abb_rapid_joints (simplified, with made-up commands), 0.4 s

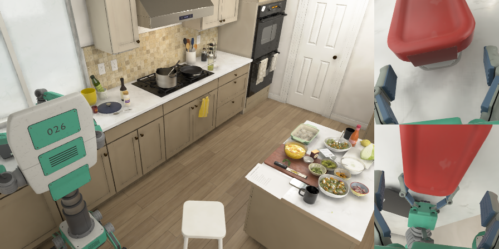R joints 108 14 83 41 124 100 -86, 644 -153 298, -15 30 -94, -89 -46 0, 113. L joints 112 15 57 91 0 2 114, 614 -82 220, 42 -80 -42, -89 -46 0, 106. Torso joints 218. Base. Camera -1477 386 1427, 58 -61 -54, -73 -68 0
T_ROB_R: MoveAbsJ [107.7,13.7,82.9,41.4,123.5,99.7,-85.7], v10, fine, tool0;
T_ROB_R: g_MoveTo 113.2;
T_ROB_L: MoveAbsJ [112.4,15.1,56.7,91.4,0.2,2.1,113.6], v10, fine, tool0;
T_ROB_L: g_MoveTo 106.1;
Set_torso [218.2];
Set_base [0.0,0.0,0.0];

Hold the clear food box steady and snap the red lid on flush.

T_ROB_R: MoveAbsJ [112.1,16.1,84.4,46.9,125.3,102.2,-80.7], v200, fine, tool0;
T_ROB_L: MoveAbsJ [121.5,22.6,54.0,100.6,2.7,0.0,114.1], v200, fine, tool0;
